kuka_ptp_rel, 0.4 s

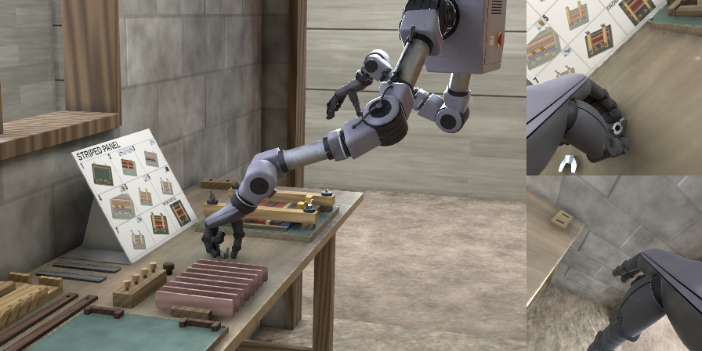R joints 6 20 122 17 -90 10, 480 -339 237, 0 0 -100, 100 0 0, 96, tips 15 -12 123, 26 105 124, 5 106 125, -16 106 122, -40 102 103. L joints -4 46 67 66 -36 -26, 402 622 15, 0 0 -100, -100 -3 0, 31, tips 15 -24 124, 22 -69 126, 5 -70 126, -11 -40 66, -27 -38 60. Torso joints 582. Base. Camera -558 2257 597, 45 -87 -20, -89 -46 1

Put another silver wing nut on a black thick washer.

R: PTP_REL {A1 -0.05, A2 0.08, A3 0.04, A4 0.05, A5 0.01, A6 0.04}
L: PTP_REL {A1 -0.15, A2 -0.09, A3 0.13, A4 -0.15, A5 0.09, A6 0.14}
L: GRIP(25.9)
L: SET_thumb({thumb_x 0.6, thumb_y -3.2, thumb_z 0.0})
L: SET_index({index_x -0.1, index_y 4.2, index_z -0.1})
L: SET_middle({middle_x 0.0, middle_y 4.3, middle_z -0.1})
